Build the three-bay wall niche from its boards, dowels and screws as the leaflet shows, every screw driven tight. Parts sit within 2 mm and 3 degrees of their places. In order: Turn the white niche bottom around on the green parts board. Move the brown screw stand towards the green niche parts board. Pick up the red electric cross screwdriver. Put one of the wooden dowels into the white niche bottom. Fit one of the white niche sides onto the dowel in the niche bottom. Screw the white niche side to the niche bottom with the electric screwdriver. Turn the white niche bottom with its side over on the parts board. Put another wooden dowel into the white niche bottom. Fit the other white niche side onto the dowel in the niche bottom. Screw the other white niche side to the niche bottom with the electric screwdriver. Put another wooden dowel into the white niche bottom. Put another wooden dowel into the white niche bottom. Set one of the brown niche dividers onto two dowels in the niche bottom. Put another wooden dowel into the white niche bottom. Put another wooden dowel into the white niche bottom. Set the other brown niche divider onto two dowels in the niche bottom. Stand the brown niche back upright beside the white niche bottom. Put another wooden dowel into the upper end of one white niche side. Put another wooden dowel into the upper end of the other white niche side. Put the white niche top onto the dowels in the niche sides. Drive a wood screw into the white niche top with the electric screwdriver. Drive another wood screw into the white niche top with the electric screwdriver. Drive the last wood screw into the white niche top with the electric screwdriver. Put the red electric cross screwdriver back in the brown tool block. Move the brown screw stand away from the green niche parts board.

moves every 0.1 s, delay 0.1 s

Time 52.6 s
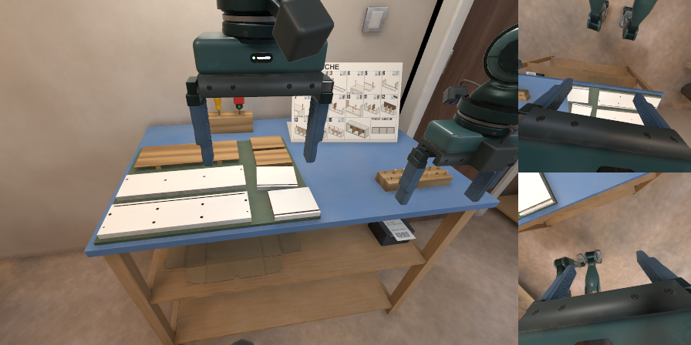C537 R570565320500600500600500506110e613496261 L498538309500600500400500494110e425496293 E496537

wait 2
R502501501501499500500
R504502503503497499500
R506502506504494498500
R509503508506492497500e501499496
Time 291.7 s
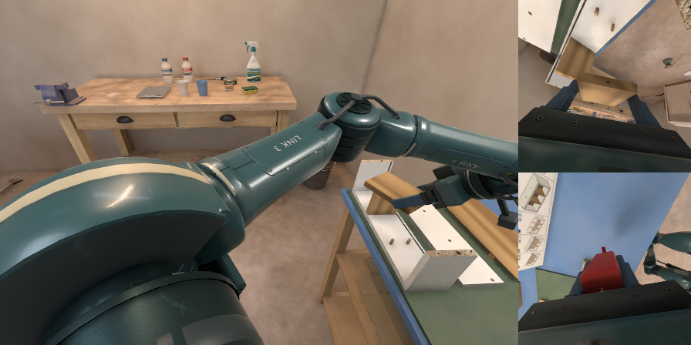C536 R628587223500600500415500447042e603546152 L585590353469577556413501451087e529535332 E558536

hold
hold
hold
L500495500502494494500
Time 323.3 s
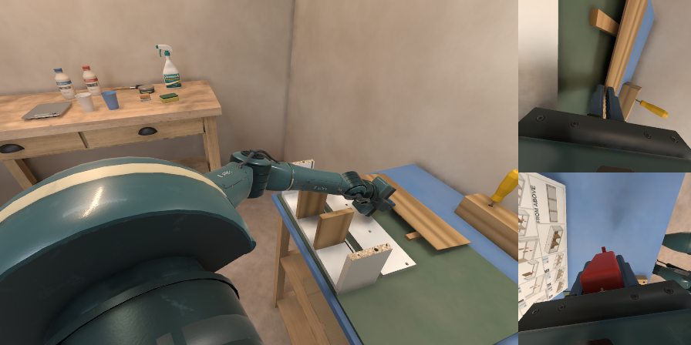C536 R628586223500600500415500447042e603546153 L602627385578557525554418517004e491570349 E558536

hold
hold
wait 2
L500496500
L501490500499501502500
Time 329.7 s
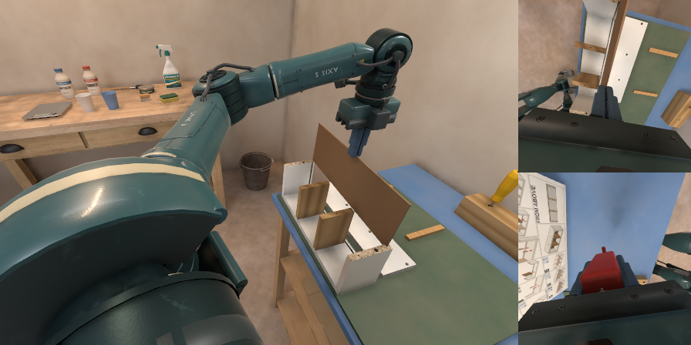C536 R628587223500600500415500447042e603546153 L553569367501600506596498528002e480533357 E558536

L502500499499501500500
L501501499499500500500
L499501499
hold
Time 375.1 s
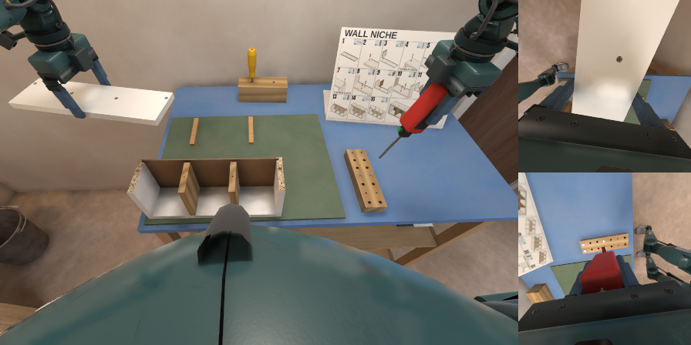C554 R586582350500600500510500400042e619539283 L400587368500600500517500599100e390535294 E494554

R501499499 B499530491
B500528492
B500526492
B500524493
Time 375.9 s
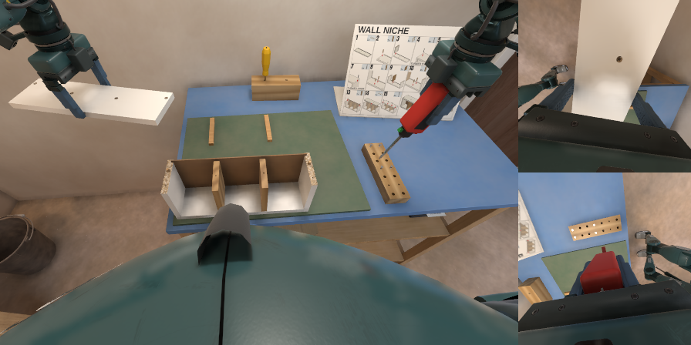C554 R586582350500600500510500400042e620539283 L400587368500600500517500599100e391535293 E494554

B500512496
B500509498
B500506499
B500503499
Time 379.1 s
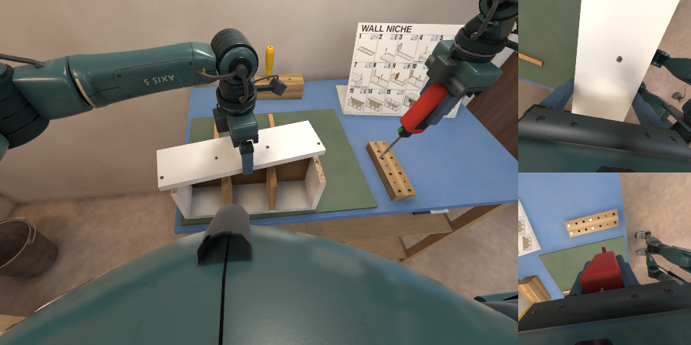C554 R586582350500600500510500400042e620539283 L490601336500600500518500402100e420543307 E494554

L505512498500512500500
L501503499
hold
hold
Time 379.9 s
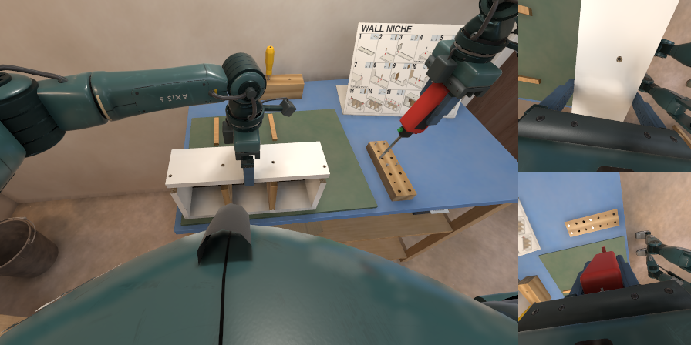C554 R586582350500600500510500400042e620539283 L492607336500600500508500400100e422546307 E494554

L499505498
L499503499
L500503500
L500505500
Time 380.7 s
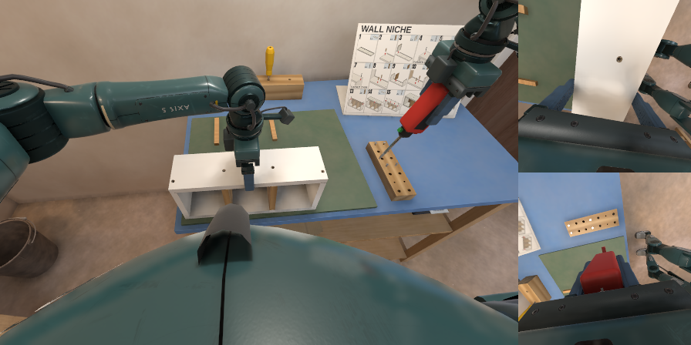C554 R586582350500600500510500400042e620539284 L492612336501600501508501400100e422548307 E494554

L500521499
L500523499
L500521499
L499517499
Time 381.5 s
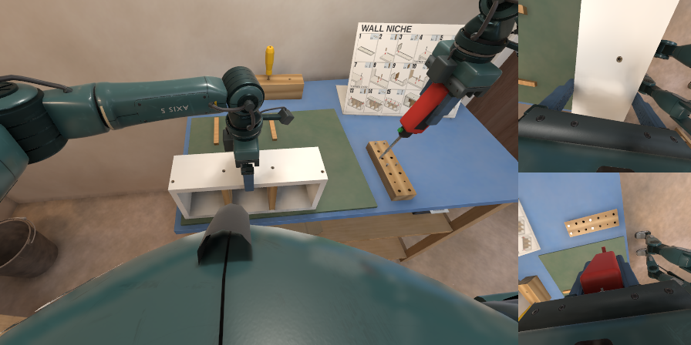C554 R586582350500600500510500400042e620539283 L491611335501600501508501400100e421548306 E494554

hold
hold
L500501499500500500510
hold
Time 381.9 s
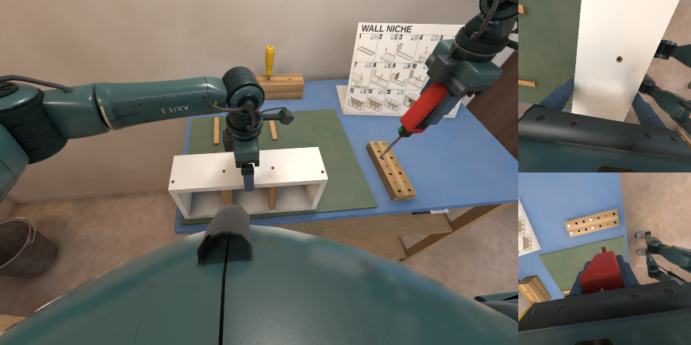C554 R586582350500600500510500400042e620539283 L491611335501600501508501400100e421548306 E494554

hold
hold
R501498500500499500500 L500499500
R505493503502493499500 L500494500
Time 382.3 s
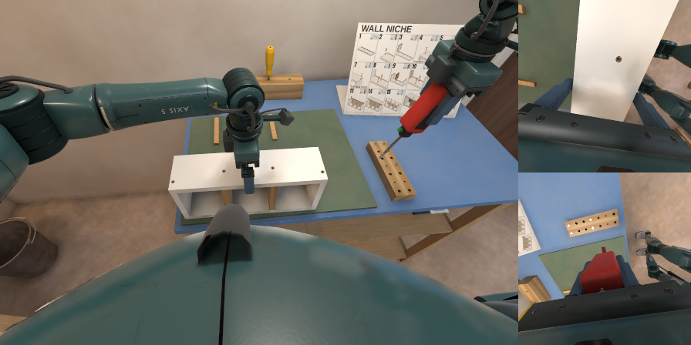C554 R586582350500600500510500401042e620539283 L491612335501600501508501400110e421549306 E494554

R511489508503486498500 L500488501
R521496515504478495500 L499485501
R529508520505472493500 L499485501
R532522522505469492500 L500491500
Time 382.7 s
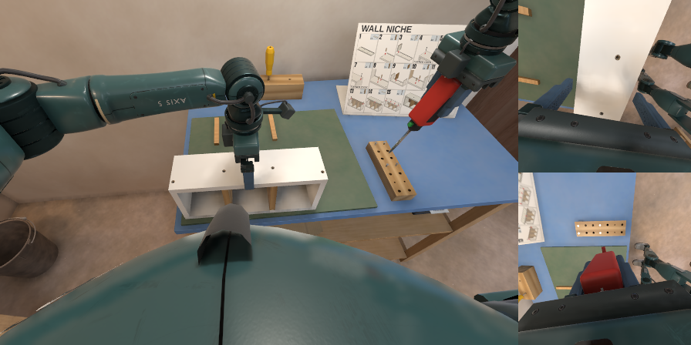C554 R595581356505600506540504408042e620538284 L491606336501600501508501400110e421546307 E494554

R531532521504470491500
R522536514502477492500 L500500500
R512533508501485494500
R505520503501492497500
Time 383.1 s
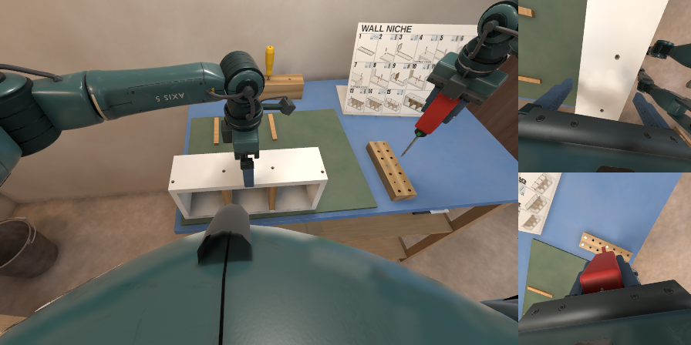C554 R604596362512598512569500428042e620542283 L491605336501600501508501400110e421545307 E494554

hold
hold
hold
R498504501500500499500
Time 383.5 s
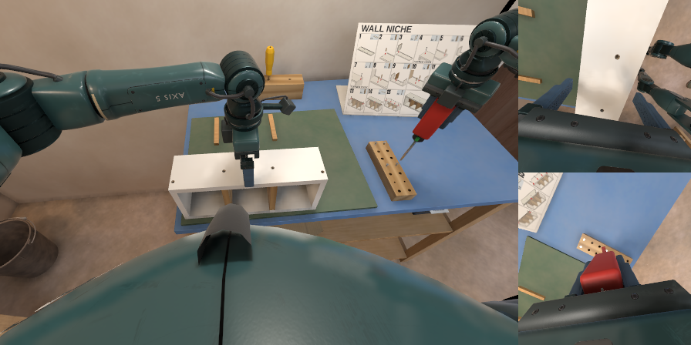C554 R605598362513598513571500430042e620542283 L491605336501600501508501400110e421545307 E494554

R497510501
R498511501500500499500
R499508500
R499506500
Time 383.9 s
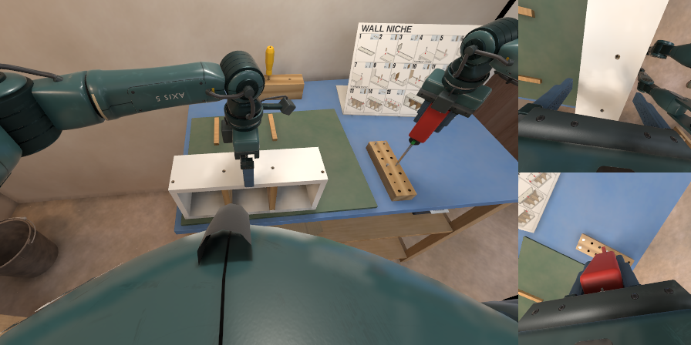C554 R604601363514598513571499430042e619543284 L491605336501600501508501400110e421545307 E494554

R500505500
R500504500
hold
hold
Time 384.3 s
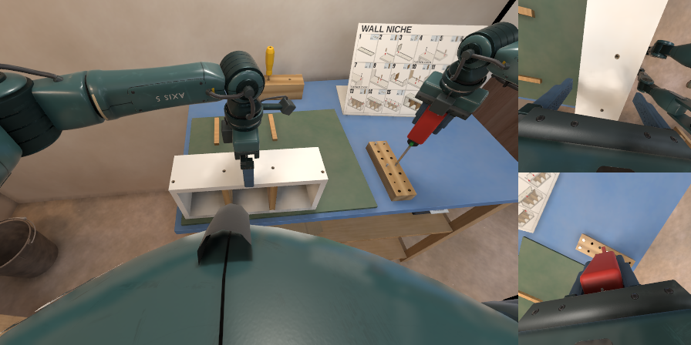C554 R604603363514598514571500430042e619544284 L491605336501600501508501400110e421545307 E494554

hold
hold
hold
hold
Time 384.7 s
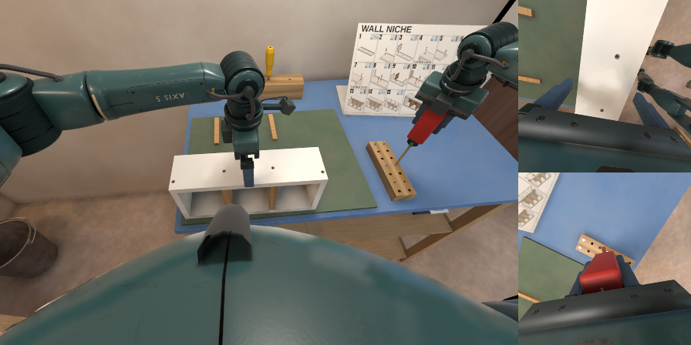C554 R604603363514598514571500430042e619544284 L491605336501600501508501400110e421545307 E494554

hold
R500500499
R500496499
R500491500
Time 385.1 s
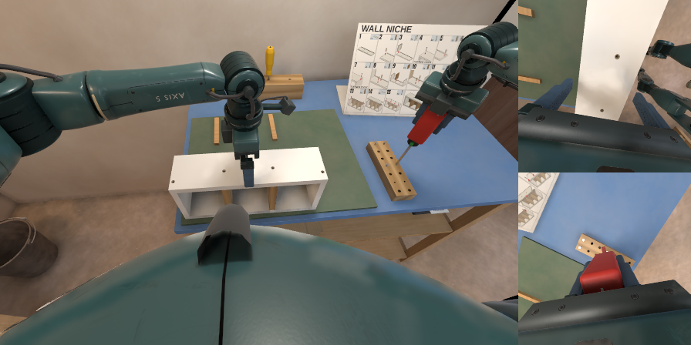C554 R604602363514598513571499430042e619544284 L491605336501600501508501400110e421545307 E494554

R500486500
R499484500
R499483500
R500479500
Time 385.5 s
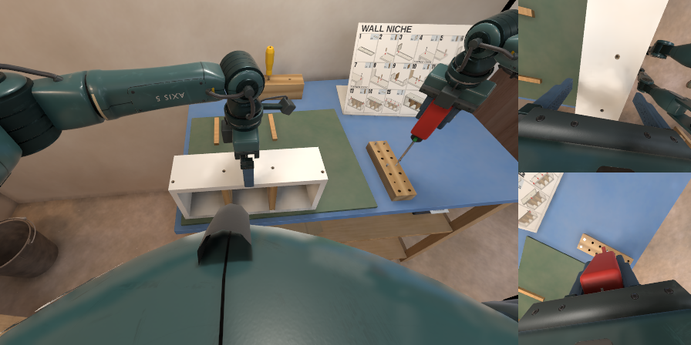C554 R604597363514598513571499430042e619543284 L491605336501600501508501400110e421545307 E494554

R500478499
R499485499
R499494500
hold
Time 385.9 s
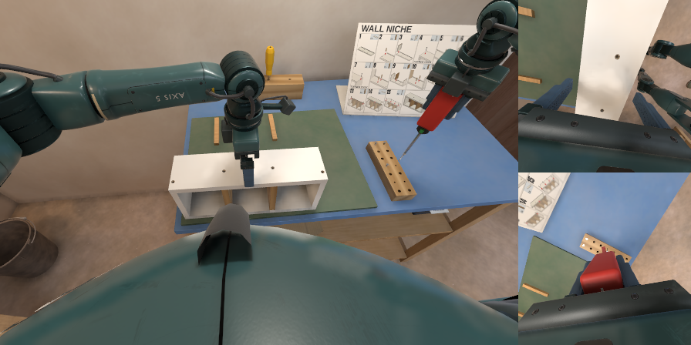C554 R604590363514598513571499430042e620541284 L491605336501600501508501400110e421545307 E494554

hold
R492486502500495501500 L493487499
R482473506499489502500 L484474498
R466466510500485503500 L466471498
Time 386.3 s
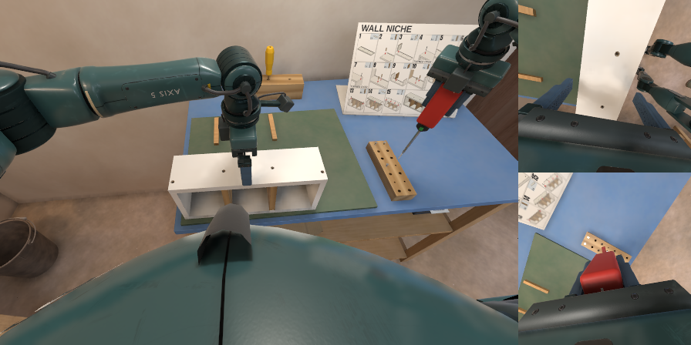C554 R601587363512598514575500433042e619540284 L489602335501600501508501400110e419544307 E494554

R452469512500482504500 L450477497
R444472512500481503500 L441484497e450488478
R442476511500482503500e479491526 L439491496e451492473
R440479508500483503500 L438495496e454495470
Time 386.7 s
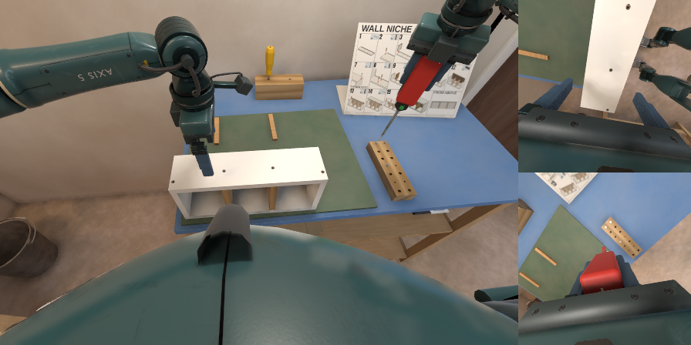C554 R581574368504599515589504455042e613538293 L468593334502600502508501400110e403538301 E494554

R439481505500483503500 L438498495
R439483503501482502500 L438502495
R438484501501482502500 L437503496
R439486498501483502500 L438505496
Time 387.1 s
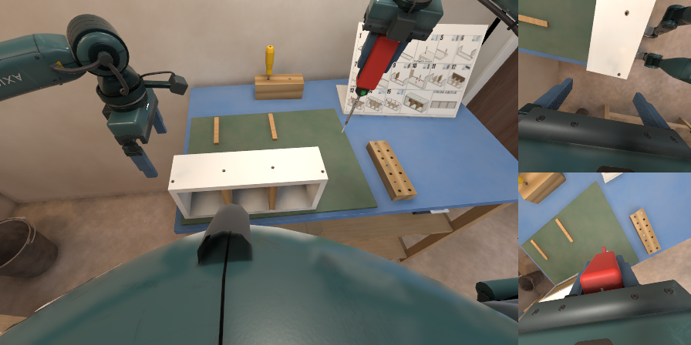C554 R552566371496599516598507483042e599534306 L438592332502600502508501400110e380537282 E494554

R438486495501483502500 L438505496
R439488492500482501500 L438506496500499500500
R439488490501482501500 L438508496
R439489487501482501500 L438509496500500500500e485498469
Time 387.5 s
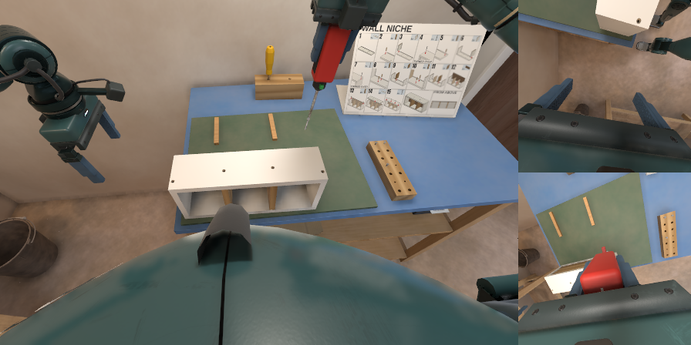C554 R529561368491599514599509506042e589532313 L414594331502600502508501400110e372538270 E494554

R439490484501482501500 L440509496e489496475
R440492482501482500500 L449508497
R441493480501482500500 L460507498
R443493477501482500500 L477503498
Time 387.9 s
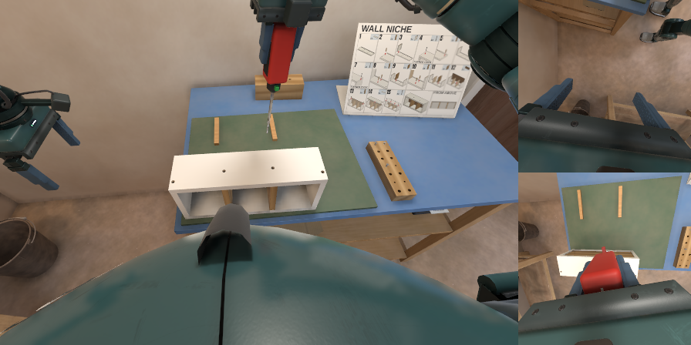C554 R502558361487598513594508533042e573530319 L391599330502600502508501400110e366537259 E494554

R445493475501482500500
R445494472502482500500 L500500500
R446496469502482499500
R447498466502481499500
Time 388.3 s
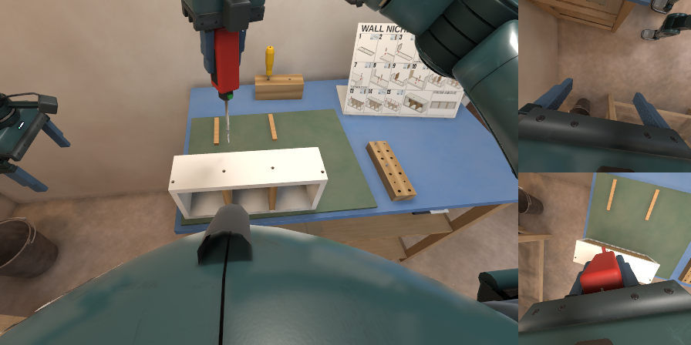C554 R478556350484598511582507557042e556527321 L387599330502600502508502400110e366537256 E494554

R449498465501481499500
R452501462502480498500
R456504461502479498500
R466508468502480498500
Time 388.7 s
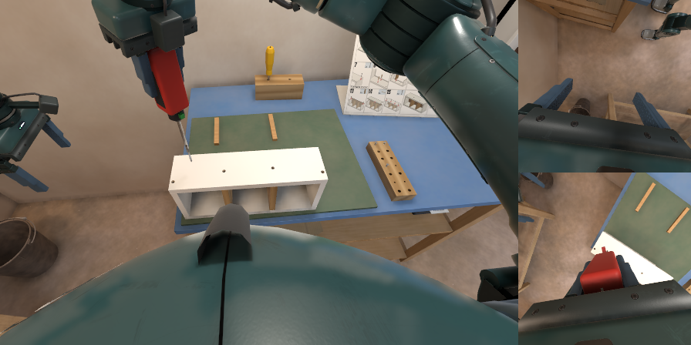C554 R454557333484598508559502581042e534525318 L387599330501600502508501400110e366537257 E494554

R477510477502482498500
R489508488501489499500
hold
hold
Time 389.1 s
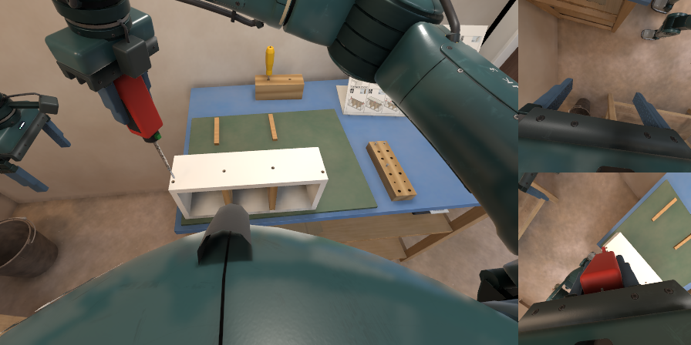C554 R448560326485599507544500590042e529525317 L387599330501600502508501400110e366537257 E494554

hold
R499502499501500501500
R497505499
R498503499501500501500
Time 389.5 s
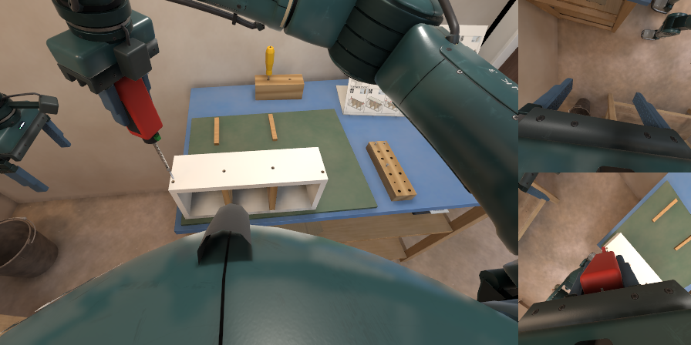C554 R447561326484598508544500590042e529526317 L387599330501600502508502400110e366537257 E494554

R499500499
hold
hold
R500502500
R500505500500500501500
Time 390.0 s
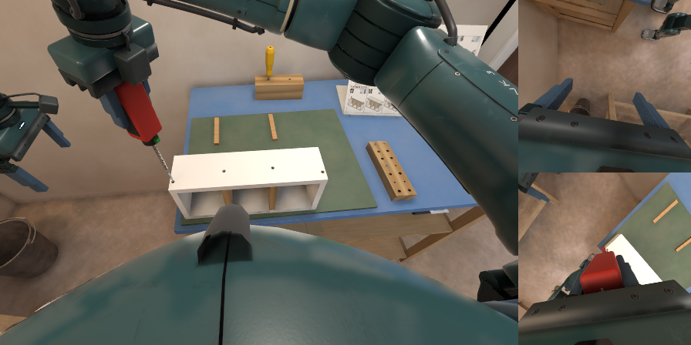C554 R447562326483598509544500590042e529527317 L387599330501600502508502400110e366537257 E494554

R500506500
R501506501
R500508500
R500510500
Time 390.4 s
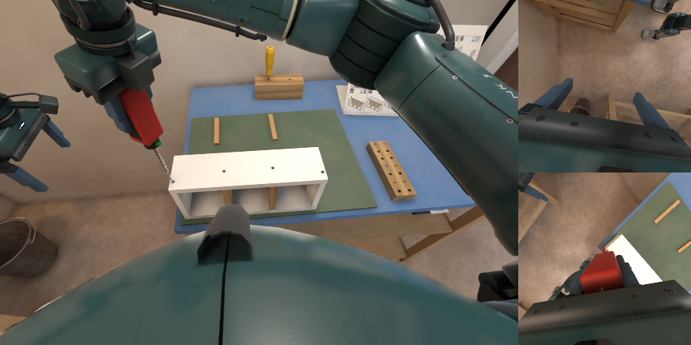C554 R447564326482598509544500590042e530528317 L387599330501600502508502400110e366537257 E494554

R500510500
R500510500
R500510500
R500513500 L500500500
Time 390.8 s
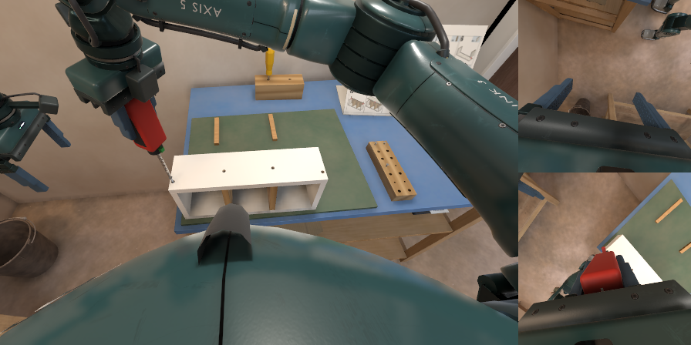C554 R447568326482598509544500590042e530530318 L387599330501600502508502400110e366537257 E494554

hold
R500514501
hold
hold
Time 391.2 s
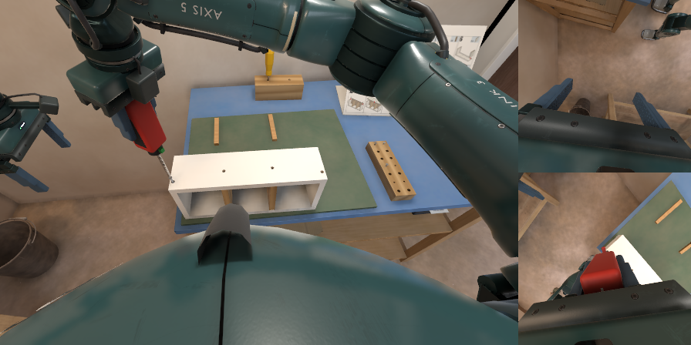C554 R447569326482598509543499590042e530531318 L387599330501600502508502400110e366538257 E494554

hold
R500514501
hold
hold
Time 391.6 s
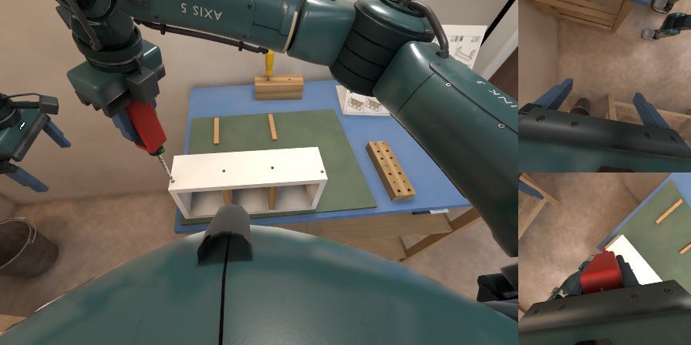C554 R447569326482598509543499590042e530531318 L387599330501600502508502400110e366538257 E494554

R499514501
hold
hold
hold
